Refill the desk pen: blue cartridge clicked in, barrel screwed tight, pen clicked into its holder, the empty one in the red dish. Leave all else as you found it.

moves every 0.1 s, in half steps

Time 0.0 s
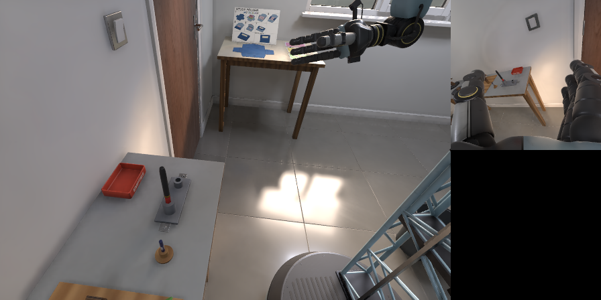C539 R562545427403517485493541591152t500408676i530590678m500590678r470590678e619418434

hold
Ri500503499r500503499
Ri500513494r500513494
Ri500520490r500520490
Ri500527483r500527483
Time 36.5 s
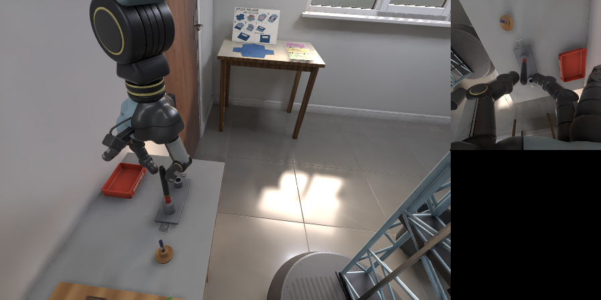C539 R469589341500600500414500551024t500475676i530622660m500522678r470624657e503410324

R502500498500598500500i500504496
R502500500500596500500
R500500502500596500500
R500500500500598500500
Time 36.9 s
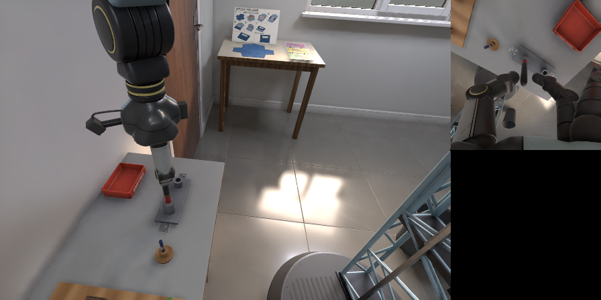C539 R469589341500600500467500594024t500475676i530622660m500522678r470624657e502411316

R500500498500598500500
R502500498500596500500
R500500500500596500500
R500500500500598500500
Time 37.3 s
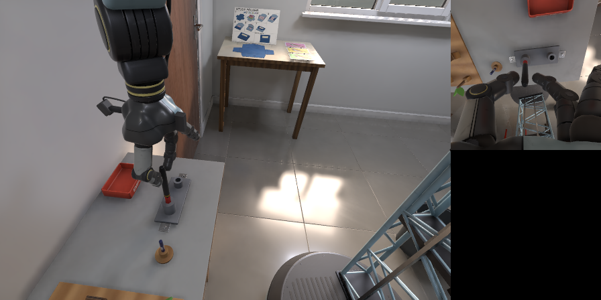C539 R469588341500600500536500593024t500475676i530622660m500522678r470624657e502414305

R500500500500598500500
R502500498500596500500e500522443
R500500498500596500500
R500500500500596500500
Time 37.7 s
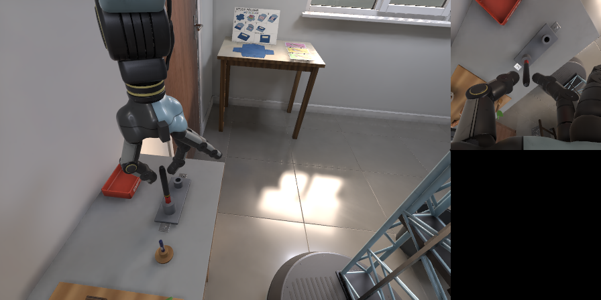C539 R469588340500600500587500549024t500475676i530622660m500523678r470624657e502418294

R500502500500594500500
R502502500500592500500e502526455
R502500500500588500500e504530445
R502500500500580500500
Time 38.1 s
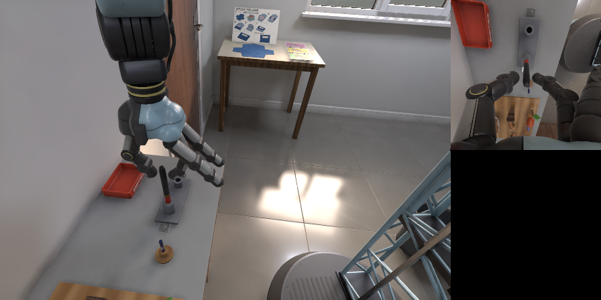C539 R469588341500600500599500487024t500475676i530622660m500523678r470624657e502423285

R500500500500568500500
R500500502500544500500
hold
R500500500500504500500
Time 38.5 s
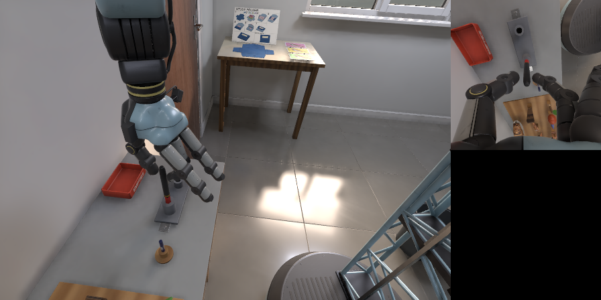C539 R469588340500600500592500461024t500475676i530622660m500523678r470624657e502425282

hold
hold
R500500500t500503500i500503497m500497500
Rt500505500m500495500
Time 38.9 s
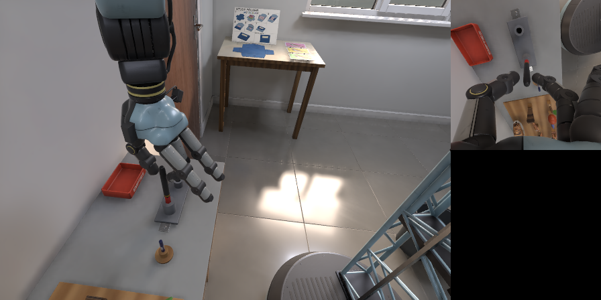C539 R469589341500600500592500461021t500476676i530621660m500521678r470624657e502425282

Rt500505500m500495500
Rt500505500m500495500
Rt500505500m500495500
Rt500505500m500499500
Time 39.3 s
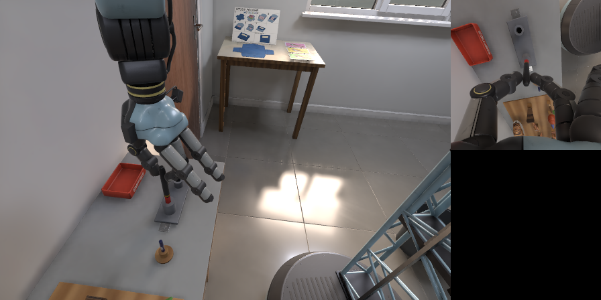C539 R469589340500600500592500461012t500482676i530621660m500517679r470624657e502425282

Rt500505500
R500500500500496500500t500502499i500503497m500495498
R500500500500476500500t500503498i500501499m500489496r500497503e500500500
R500500500500452500500t500506497i500497502m500485494r500493506
